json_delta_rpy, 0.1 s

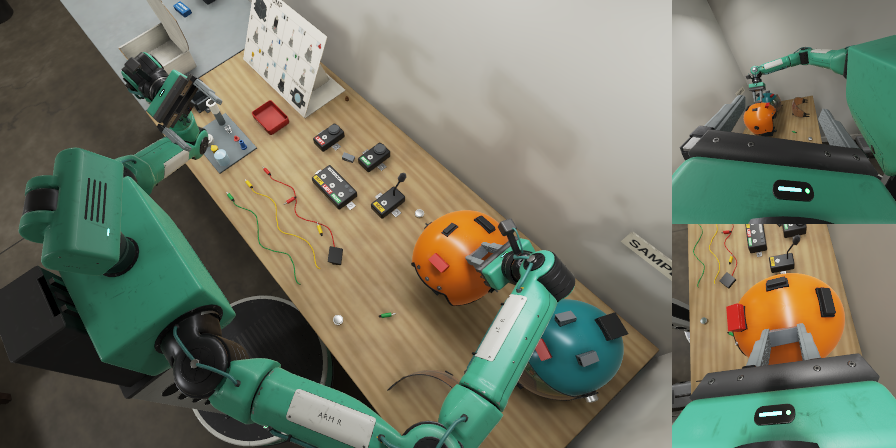R 652 -375 274, 5 65 -76, 100 -1 6, 38. L 329 163 523, 14 -99 -7, -90 -9 -43, 110. Base. Camera 252 -543 1205, 19 42 -89, 78 -61 -12

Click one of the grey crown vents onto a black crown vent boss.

{"right": {"position": {"x": 0.0, "y": 1.4, "z": -3.0}, "grip": 0.26}}
